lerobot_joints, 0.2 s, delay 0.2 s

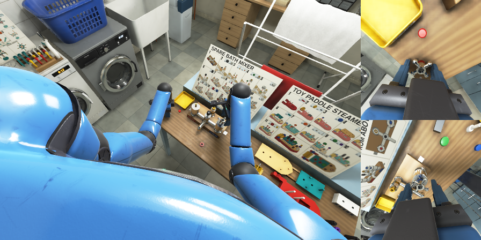R joints -20 23 90 0 -113 82, 533 -48 173, -1 0 -100, -88 -48 1, 53. L joints 11 18 72 0 -89 -76, 533 302 25, 0 0 -100, -91 -42 0, 56. Torso joints 811. Base. Camera 91 26 868, 44 18 -88, 39 -92 0
{"right_j1.pos": -20.4, "right_j2.pos": 23.2, "right_j3.pos": 89.9, "right_j4.pos": -0.1, "right_j5.pos": -113.4, "right_j6.pos": 81.6, "right_grip.pos": 56, "left_j1.pos": 10.8, "left_j2.pos": 17.5, "left_j3.pos": 71.6, "left_j4.pos": 0.2, "left_j5.pos": -89.3, "left_j6.pos": -76.2, "left_grip.pos": 59, "t1.pos": 811.4, "forward.pos": 0.0, "left.pos": 0.0, "turn_left.pos": 0.0}

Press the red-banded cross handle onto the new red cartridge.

{"right_j1.pos": -13.7, "right_j2.pos": 20.5, "right_j3.pos": 94.1, "right_j4.pos": -0.1, "right_j5.pos": -114.9, "right_j6.pos": 72.5, "right_grip.pos": 56, "left_j1.pos": 10.7, "left_j2.pos": 17.4, "left_j3.pos": 71.7, "left_j4.pos": 0.2, "left_j5.pos": -89.2, "left_j6.pos": -76.2, "left_grip.pos": 59, "t1.pos": 811.4, "forward.pos": -0.1, "left.pos": 0.0, "turn_left.pos": 0.0}
